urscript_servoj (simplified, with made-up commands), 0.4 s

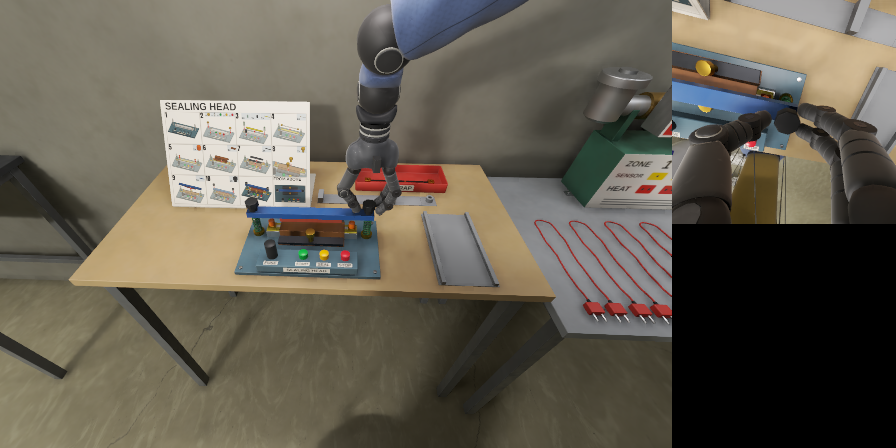R joints 135 23 -136 118 -50 25 -96, 674 -124 121, -1 0 -100, 4 -100 0, 33, tips 0 -28 177, 15 27 178, -15 27 178. Torso joints 603. Base. Head -4 43. Camera 138 -10 573, 72 -5 -69, -7 -100 0
servoj([2.3483, 0.4072, -2.3794, 2.0596, -0.8713, 0.4312, -1.6732])
rq_move(200)
set_thumb([0.000, -0.028, 0.177])
set_index([0.015, 0.027, 0.178])
set_middle([-0.015, 0.027, 0.178])
set_torso([0.603])
set_base([0.000, 0.000, 0.0000])
set_head([-0.0705, 0.7576])

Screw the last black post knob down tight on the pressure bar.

servoj([2.3907, 0.3736, -2.4483, 2.0689, -0.7864, 0.4448, -2.4418])
rq_move(201)
set_index([0.015, 0.026, 0.178])
set_middle([-0.015, 0.026, 0.178])
set_base([0.000, 0.000, 0.0001])
